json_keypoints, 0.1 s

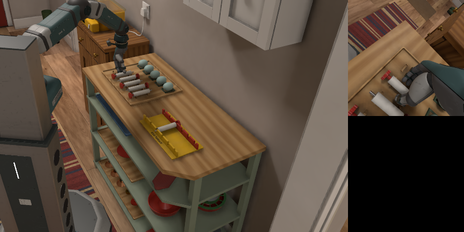R 604 -257 35, -50 -34 -80, 65 46 -60, 36, tips 15 20 125, 21 71 126, 4 71 125. Base. Camera -1063 -580 976, 81 1 -59, 6 -100 6
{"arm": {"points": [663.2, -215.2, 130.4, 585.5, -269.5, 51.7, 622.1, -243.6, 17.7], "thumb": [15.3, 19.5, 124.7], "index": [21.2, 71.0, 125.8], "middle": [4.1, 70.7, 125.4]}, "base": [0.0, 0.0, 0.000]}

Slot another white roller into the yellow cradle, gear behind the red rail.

{"arm": {"points": [661.4, -216.7, 125.5, 589.3, -266.8, 41.4, 614.8, -249.0, 18.0], "thumb": [15.3, 29.5, 124.7], "index": [21.2, 64.0, 125.8], "middle": [4.1, 60.7, 125.4]}}
